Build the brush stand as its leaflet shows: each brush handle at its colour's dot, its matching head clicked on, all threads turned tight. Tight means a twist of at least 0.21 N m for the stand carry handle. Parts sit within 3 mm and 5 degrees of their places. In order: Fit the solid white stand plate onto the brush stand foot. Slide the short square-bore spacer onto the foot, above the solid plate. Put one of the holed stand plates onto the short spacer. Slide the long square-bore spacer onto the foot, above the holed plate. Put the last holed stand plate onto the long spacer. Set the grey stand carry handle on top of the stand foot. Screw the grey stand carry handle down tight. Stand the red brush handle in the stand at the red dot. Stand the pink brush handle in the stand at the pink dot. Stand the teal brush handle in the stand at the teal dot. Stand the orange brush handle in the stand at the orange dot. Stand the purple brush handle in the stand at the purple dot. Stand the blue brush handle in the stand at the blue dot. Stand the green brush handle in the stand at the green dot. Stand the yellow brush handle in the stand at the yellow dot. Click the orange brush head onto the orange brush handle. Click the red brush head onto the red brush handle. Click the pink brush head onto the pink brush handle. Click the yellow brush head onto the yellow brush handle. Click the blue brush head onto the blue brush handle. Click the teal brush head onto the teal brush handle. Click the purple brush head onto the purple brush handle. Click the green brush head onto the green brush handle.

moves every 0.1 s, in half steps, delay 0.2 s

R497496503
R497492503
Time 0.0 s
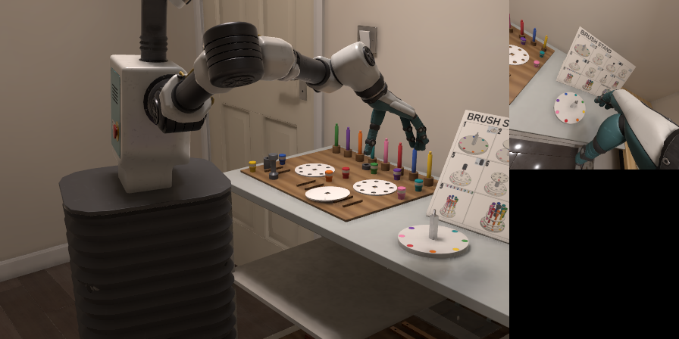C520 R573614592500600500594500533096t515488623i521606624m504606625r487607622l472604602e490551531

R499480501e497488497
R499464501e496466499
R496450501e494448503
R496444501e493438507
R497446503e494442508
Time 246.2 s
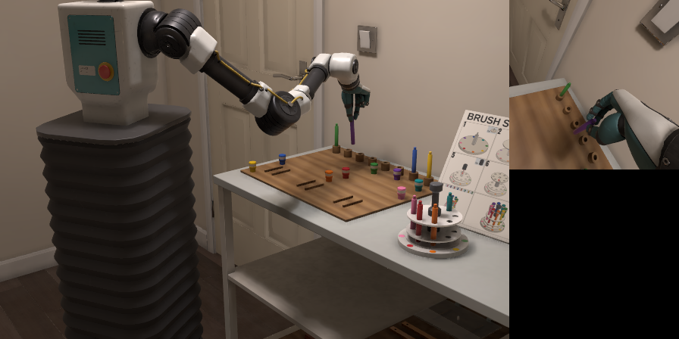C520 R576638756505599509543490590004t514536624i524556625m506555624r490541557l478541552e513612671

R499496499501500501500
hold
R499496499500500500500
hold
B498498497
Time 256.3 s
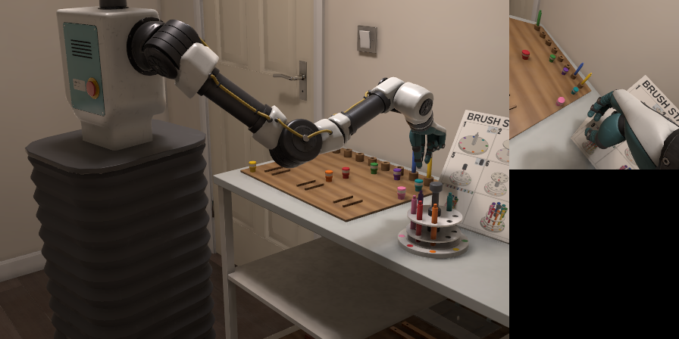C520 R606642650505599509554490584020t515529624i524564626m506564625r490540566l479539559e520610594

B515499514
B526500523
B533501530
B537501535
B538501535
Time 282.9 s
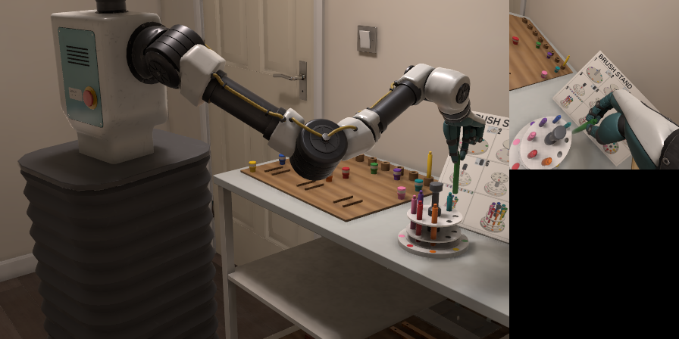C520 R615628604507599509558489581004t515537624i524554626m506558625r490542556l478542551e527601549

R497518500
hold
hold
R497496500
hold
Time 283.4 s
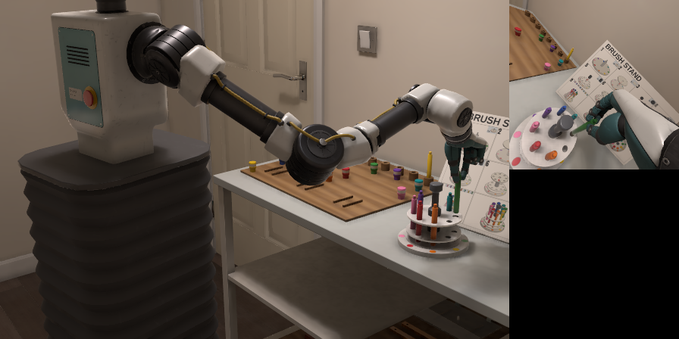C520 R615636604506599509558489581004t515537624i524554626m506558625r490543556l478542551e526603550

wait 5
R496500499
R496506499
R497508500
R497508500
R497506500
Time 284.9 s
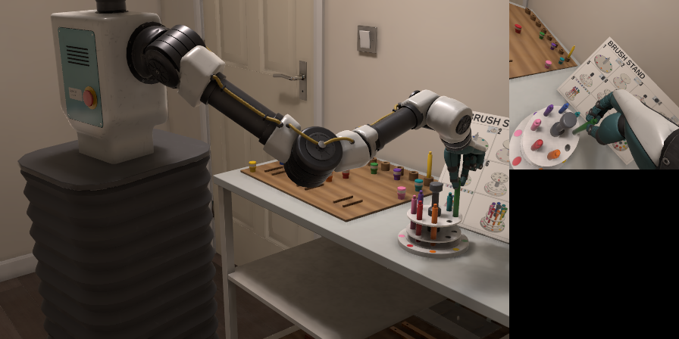C520 R615640604506599509558489581004t515537624i524554626m506558625r490543556l478542551e525604550

hold
R497496497
hold
hold
hold
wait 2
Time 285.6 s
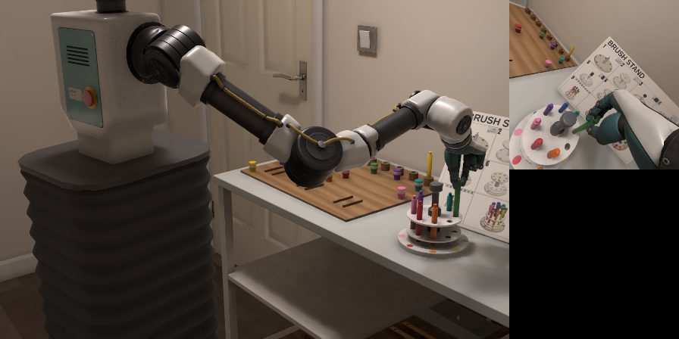C520 R615640603506599509558489581004t515537624i524554626m506558625r490543556l478542551e525604550

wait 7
R496512501
R496528501
R497538500499500501500
R499538501
R497534503
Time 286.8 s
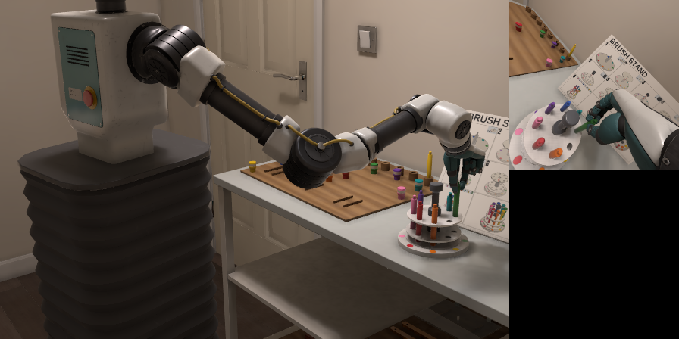C520 R615644603506599509558489581004t515537624i524554626m506558625r490543556l478542551e524606552

R497526500
R497514500
hold
hold
hold
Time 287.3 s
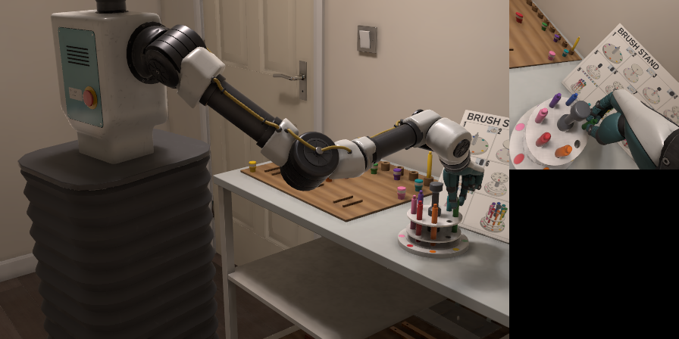C520 R615652604506599509558490581004t515537624i524554626m506558625r490543556l478542551e523608554

Rt501505499i499497499m500497499
Rt499500500i500499500m500499500
Rt500498500i500502500m500502500
Rt500496500i500504500m500504500
Rt500494500i501510500m500507500r500499502l500499501
R496492499t500494500i500509500m500507500r500500504l500500503
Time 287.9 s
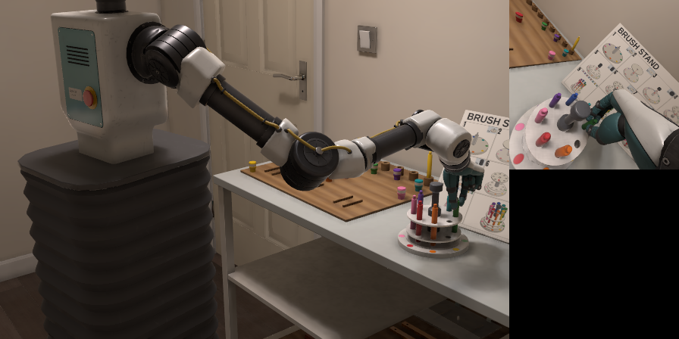C520 R615652604506599509558490581007t514535624i524555626m506559625r490543556l478542551e523608554

R496472499t500497500i500506500m500502500r500499504l500499504
R494446500i499501500r500497504
R482422501500504500500r500498504l501497504
R469412500500506500500r500498504l501498503
R456422501500508500500r500500502l501499503
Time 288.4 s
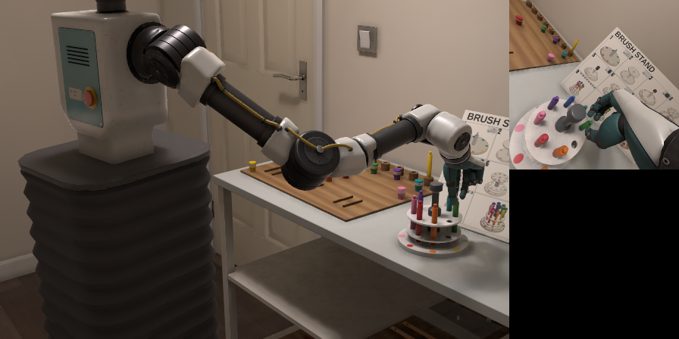C520 R614645604506599509558490581020t514530624i524564626m506564625r490540561l478540555e524605550

R452444503500508500500r500500502
R467470501
Rr500500502l500500501
hold
R500498503500500500500
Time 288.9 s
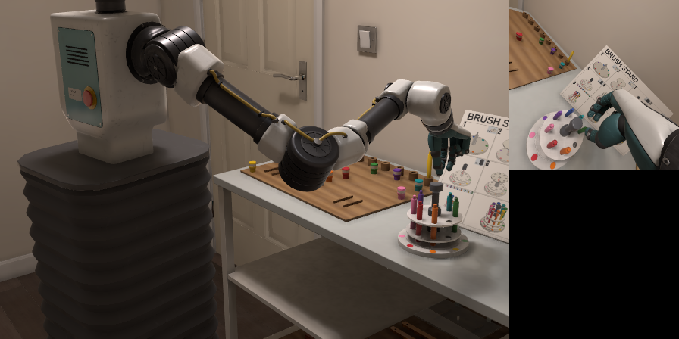C520 R605630604507599508563490577019t515530624i524564626m506564625r490540565l479539559e522601538

hold
hold
hold
B505501506
B513503515
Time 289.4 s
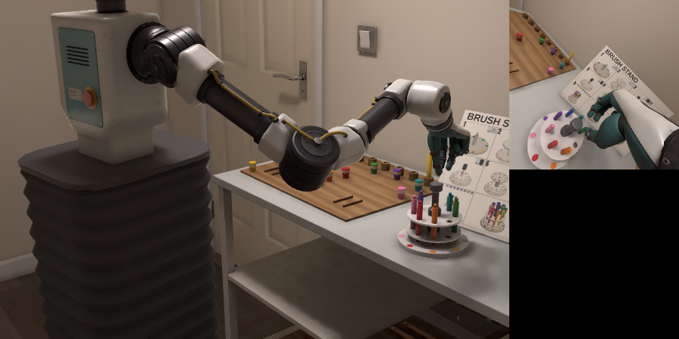C520 R605630604507599508563490577019t515530624i524564626m506564625r490540566l478539560e522601538

B523505526
B531506535
B537508543
B541510547
B543510549
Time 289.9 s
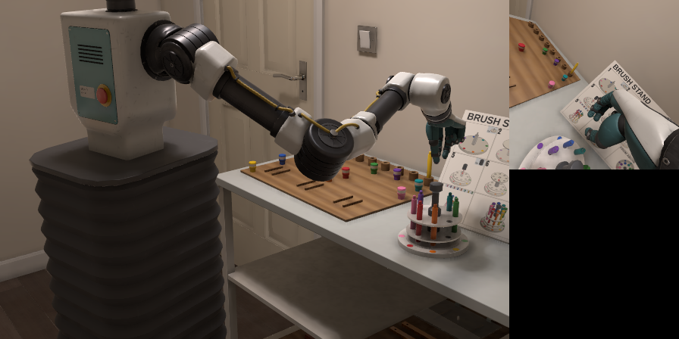C520 R611630635506599509554489584019t515530624i524564626m506564625r490540566l478539560e535601562

B543510550
B541510548
B537509543
B530507535
B523505527
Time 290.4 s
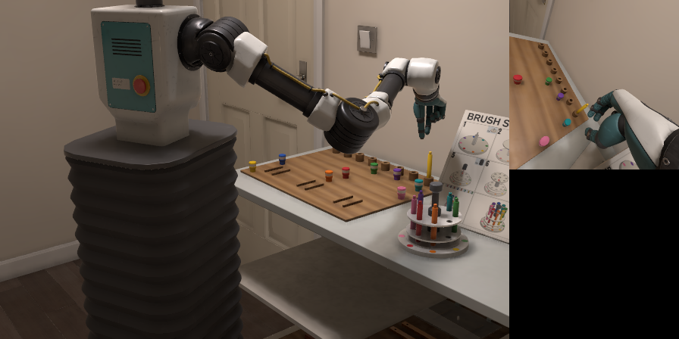C520 R613631689504600509538490592019t515530624i524564626m506564625r490540566l478539560e552601602

B514503516
B505501506
hold
hold
hold
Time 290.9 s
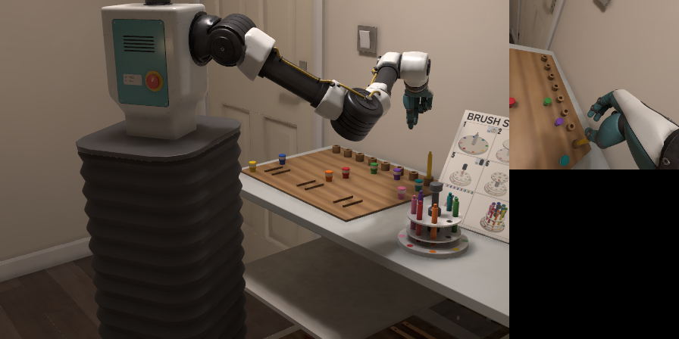C520 R612630705504599510533490594019t515530624i524564626m506564625r490540566l478539560e556600614

hold
hold
hold
hold
hold
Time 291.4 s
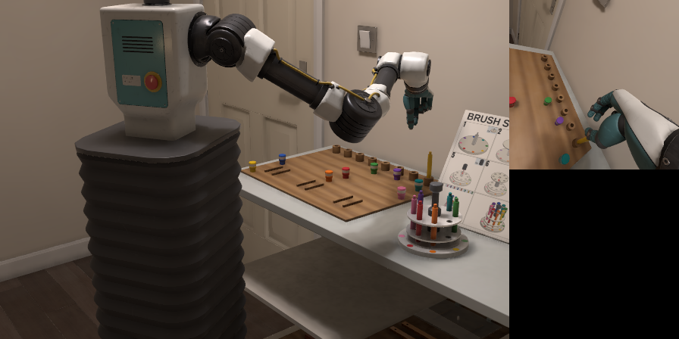C520 R612630705503599510533490594019t515530624i524564626m506564625r490540566l478539560e555601615

R516516496t500498500i500502500m500502500
R537538494500502500500
R552556493
R555560493501502499500
R541552493
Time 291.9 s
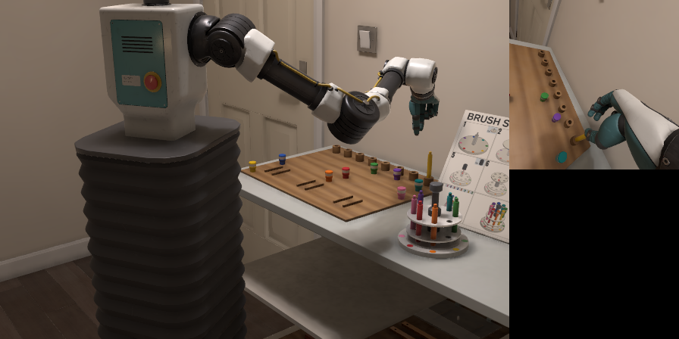C520 R619638704503599510533490594023t514528624i524566626m506566625r490540566l478539560e555603620

R524536496499502499500
R508518497499502499500
hold
hold
hold
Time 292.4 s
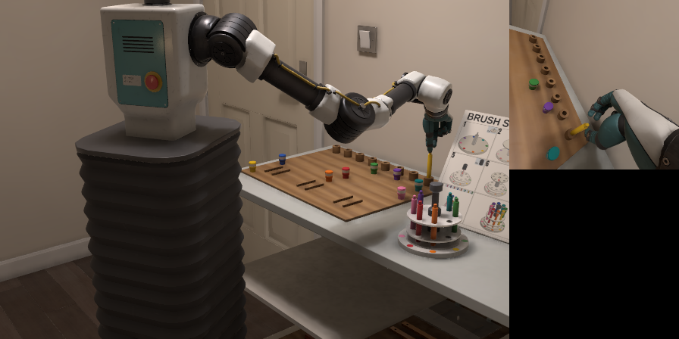C520 R626648703503599510535490593023t514528624i524566626m506566625r490540566l478539560e554605626

R499512499
R499528499
R497530500
R497524500
R497512500
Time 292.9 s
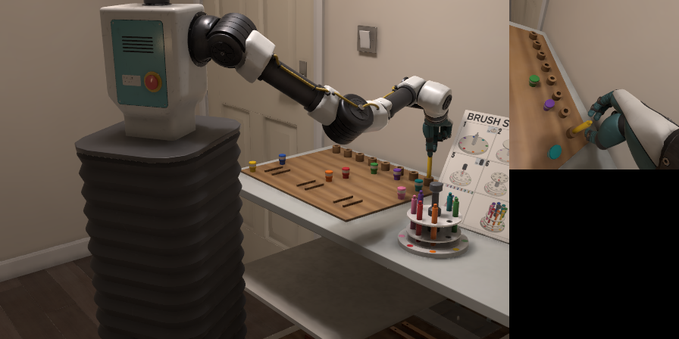C520 R626653703504599510535490593023t514528624i524566626m506566625r490540566l478539560e553606628

hold
R496496499
hold
Rt501505500i500494500m500495500
hold
Rt500505500i500494500m500495500
Rt500504500i500493499m500495500
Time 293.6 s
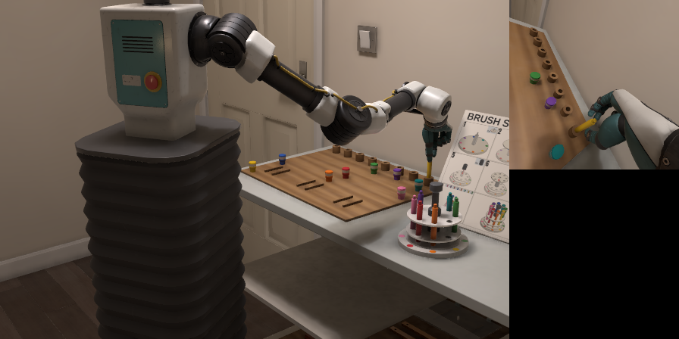C520 R626655703504599510535490593018t515530624i524563626m506564625r490540566l478539560e552607629

Rt500504500i500494500m500495500
Rt500504500i500494500m500495500
Rt500499500i500499500m500495500
Rt500502499i499497499m500499499
R496494499t501507498i499496499m500498499r500501499l501500499
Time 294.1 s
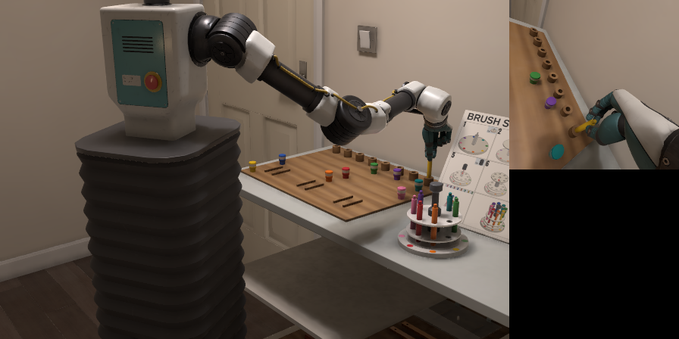C520 R626655703504599510535490593007t515534625i524555626m506557626r490540566l478539560e552607629

R496474499t501513496i499495498m500498498r500500497l501500497
R497448500t501510497
R499420499i499495498m500496498r500500497
R496404499r500500497l501501497
R492398497r500500497
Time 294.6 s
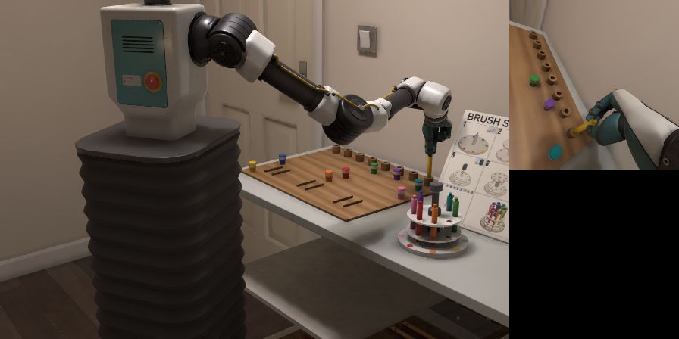C520 R626648703504599510535490593005t515536624i524555626m506556625r490540564l479539557e554604626

R486400497500498500500t501509498i498494498r500500497
R476402496500496500500m499495498r500500497l500500498
R465408496501492501500t502510497l500500498
R460422494501492501500t502511497r500501498
R463440494500492500500t502512496i499493498m500495498r500501498l500501498
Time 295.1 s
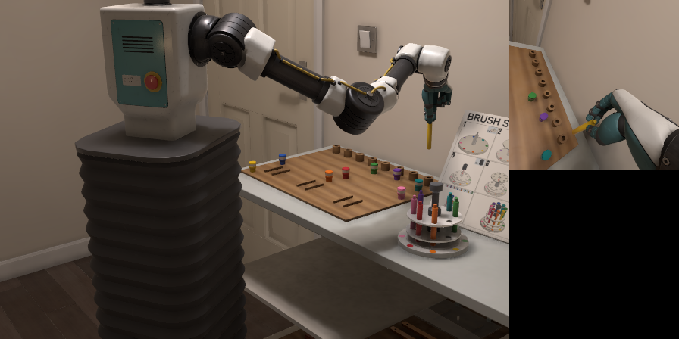C520 R623622702504599510533489594005t514535624i524554626m506556625r490540559l479540553e560594618

R476466496
Rr500501499
R497496500l500501499
hold
Rr499501499
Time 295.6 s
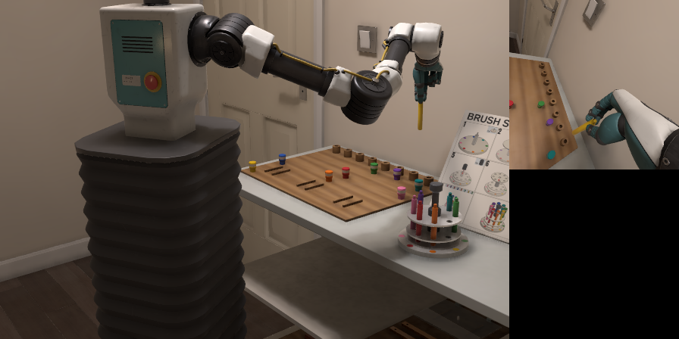C520 R617611701503599510529489595004t515536624i524554626m506556625r490541557l479541551e561590614

hold
B500501497
B498503487
B496506472
B494510459
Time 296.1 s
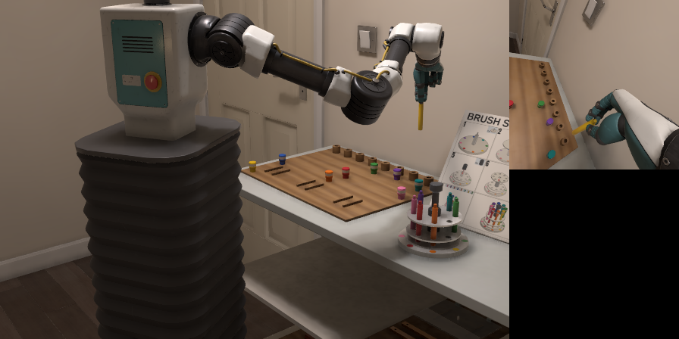C520 R617612699503599510530490595003t515536624i524554626m506556625r490542556l478542551e560590612

B492513447
B491515438
B491516432
B490517429
B490518428
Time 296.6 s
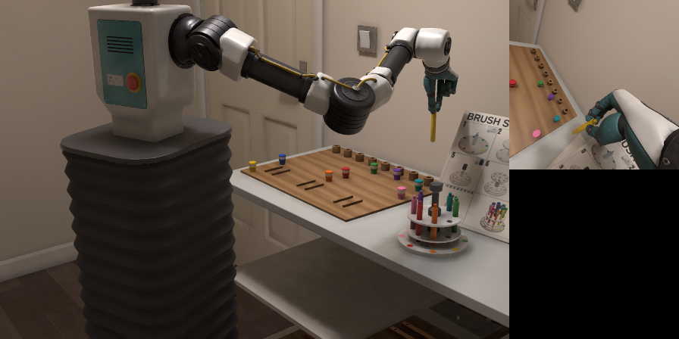C520 R617611661505599509549489587003t515536624i524554626m506556625r490542556l478542551e543589588

B491517432
B492515438
B493513447
B494510458
B496506471
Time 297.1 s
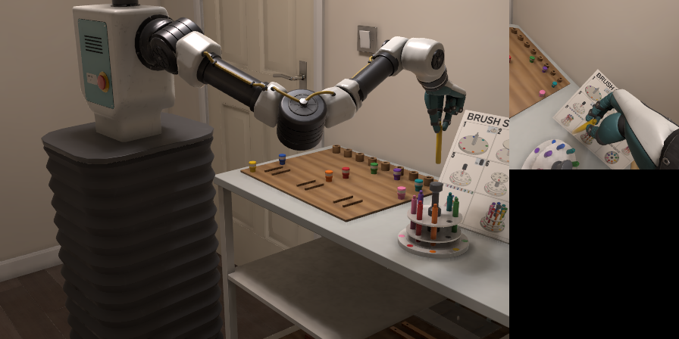C520 R606611617508599508569489572003t515536624i524554626m506556625r490542556l478542551e517590565

B498503485
hold
hold
hold
hold
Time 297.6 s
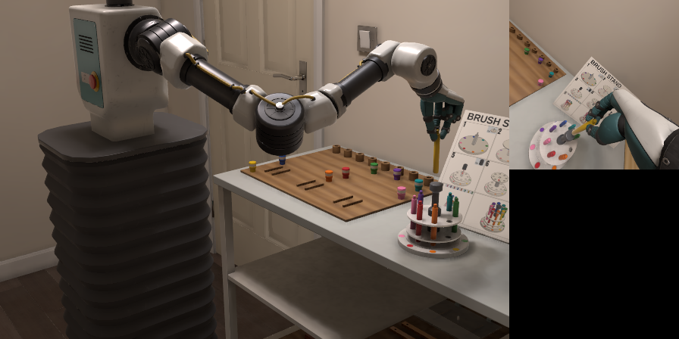C520 R603612608508599507573489568003t515536624i524554626m506556625r490542556l478542551e510590560

hold
hold
hold
hold
R511498477501498501500
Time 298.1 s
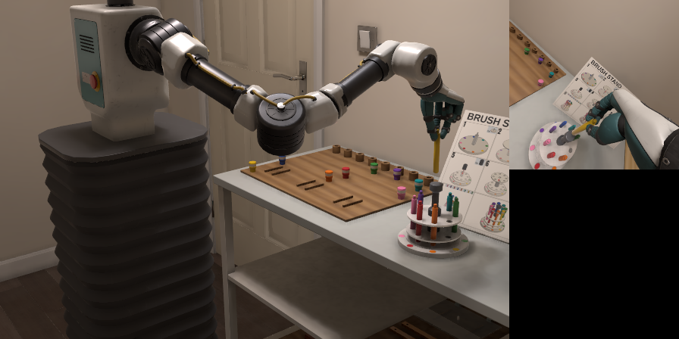C520 R602611608508599507573489568003t515536624i524554626m506556625r490542556l478542551e510590560

R526504455
R531530449500496503500
R527564456500496503500
R514584475
R503586492
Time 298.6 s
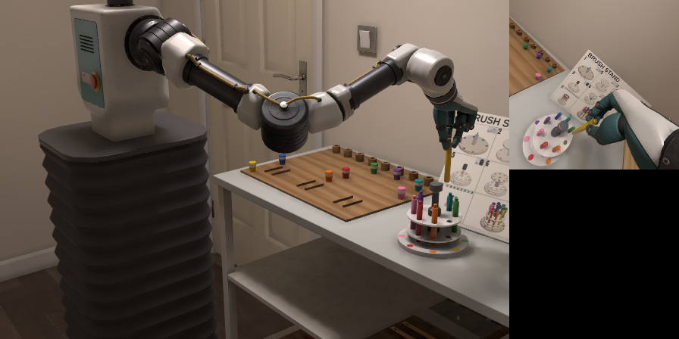C520 R609619598505600508571490570003t515536624i524554626m506556625r490542556l478542551e513590564

R497568500t502511497i498493497m500494497r500501500
R496546501
R496522501
R496504501
hold
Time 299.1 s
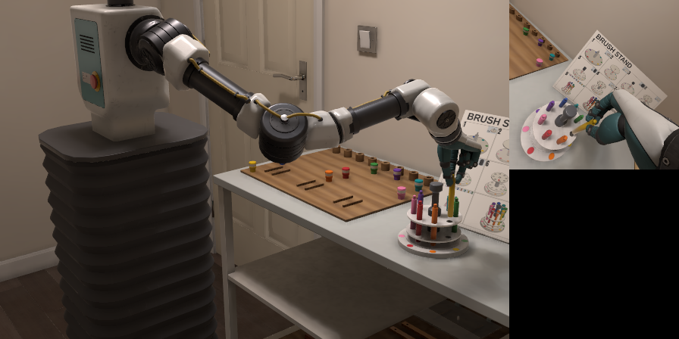C520 R609636597506600508571491570004t515536624i524553626m507556625r490543556l478542551e511596567

hold
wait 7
R497498500499500501500
R499498501497500503500
R499500501
R496500501496500501500
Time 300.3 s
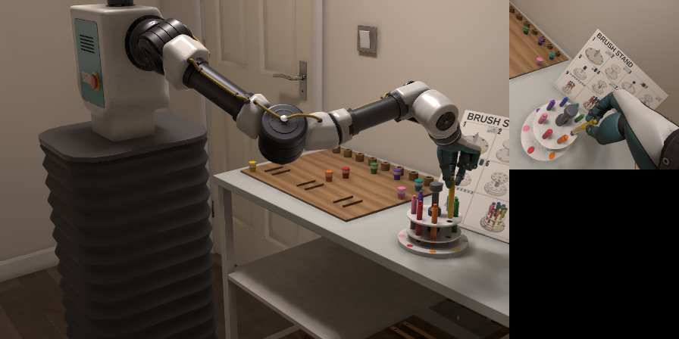C520 R609636596505600507571491570004t515536624i524553626m507556625r490543556l478542551e512597568

R496500501
R499502501
R497506500
R496506501
R496506501
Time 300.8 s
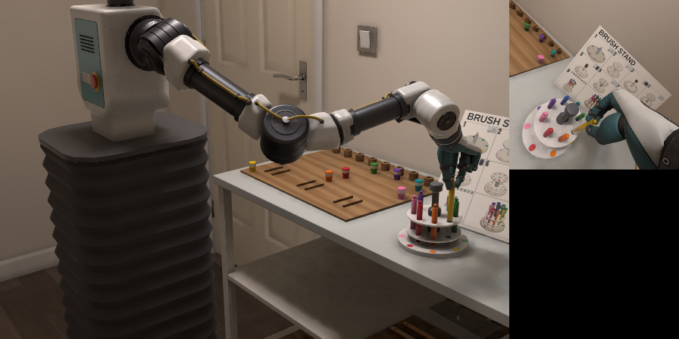C520 R610638597504600505571494570004t515536624i524553626m507556625r490543556l478542551e512597570

hold
hold
hold
R497512500
R497530500
